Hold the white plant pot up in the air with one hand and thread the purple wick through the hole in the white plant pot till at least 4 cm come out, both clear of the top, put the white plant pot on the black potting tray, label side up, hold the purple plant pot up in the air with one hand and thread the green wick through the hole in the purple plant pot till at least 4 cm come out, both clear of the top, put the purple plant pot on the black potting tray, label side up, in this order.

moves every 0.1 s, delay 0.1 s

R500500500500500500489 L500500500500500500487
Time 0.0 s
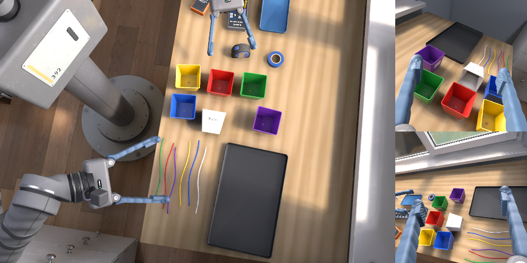C581 R480685259587544522515519403124e369706205 L527737353515536408402494482124e460725472

R500504500499498500500 L499502497500502501500
R500511500498496501460 L497506492500504502478
R500524500496491502460 L493513481500509504500
R500538501494485503460 L488522470501514506500
R500549501492481504460 L485530461504519506500
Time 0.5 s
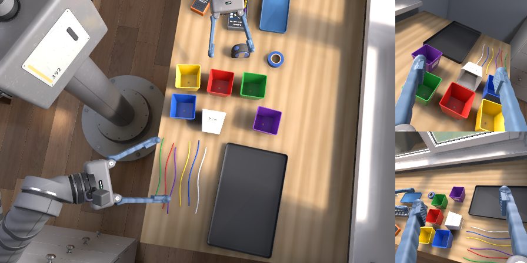C581 R480688259586545524518517403115e368707206 L527739351511536407401493486103e462725471

R499556501491478504462 L484535458509521504500
R499559501490477505460 L484539459513520501500e557492467
R499561501490476505460 L485541461518517498500e551499463
R499561501490476505460 L486543462521514495500
